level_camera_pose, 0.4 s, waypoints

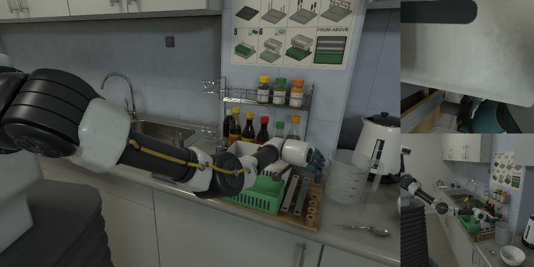R 413 473 777, 76 64 6, -6 -2 100, 15, tips 15 33 124, 21 63 125, 4 62 126, -12 57 122, -27 58 109. Base. Camera 1376, 0 38 92, 100 1 0
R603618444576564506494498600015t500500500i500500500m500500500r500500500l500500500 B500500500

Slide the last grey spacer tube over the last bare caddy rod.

R600612443576564506494498600000t500510497i500494498m500496499
